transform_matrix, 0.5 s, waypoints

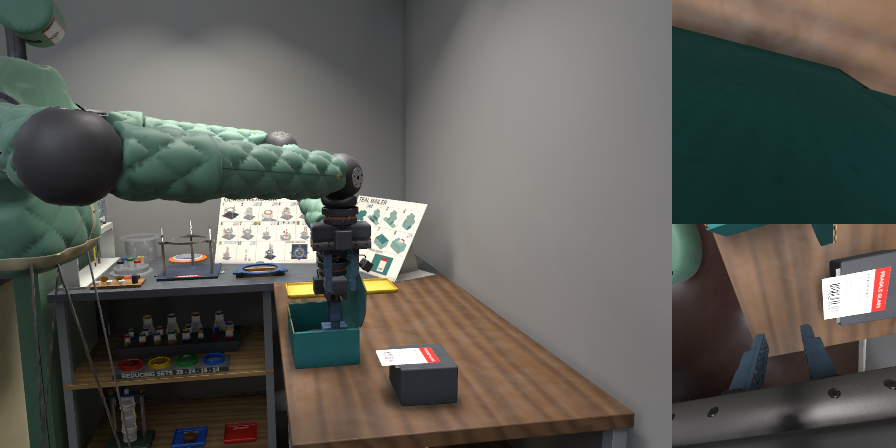R 781 -231 224, 0 0 -100, 99 16 0, 36. L 761 -38 77, 0 0 -100, 17 -99 0, 39. Base. Camera 791 -1261 503, -2 99 -15, 100 1 -2
right matrix: -0.159 0.987 -0.004 0.781 0.987 0.159 0.005 -0.231 0.005 -0.003 -1.000 0.224; gripper: 0.036
left matrix: 0.986 0.169 0.000 0.761 0.169 -0.986 -0.001 -0.038 0.000 0.001 -1.000 0.077; gripper: 0.039
base: 0.000 0.000 0.000

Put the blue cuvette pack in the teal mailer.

right matrix: -0.159 0.987 -0.005 0.781 0.987 0.159 0.005 -0.231 0.006 -0.004 -1.000 0.224
left matrix: 0.985 0.174 -0.001 0.762 0.174 -0.985 0.001 -0.038 -0.001 -0.001 -1.000 0.021; gripper: 0.037
